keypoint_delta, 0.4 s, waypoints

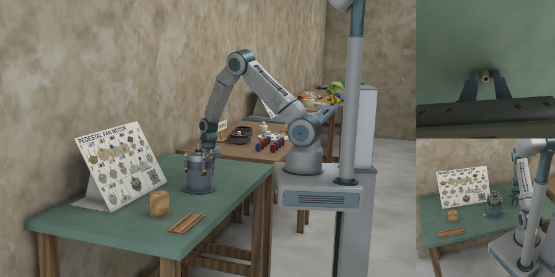R 6 612 2127, 0 100 1, 97 0 25, 26. Base. Camera 1450, 0 21 98, 100 -1 0

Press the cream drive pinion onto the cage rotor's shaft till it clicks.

R500500500525500507475500494 B500500500
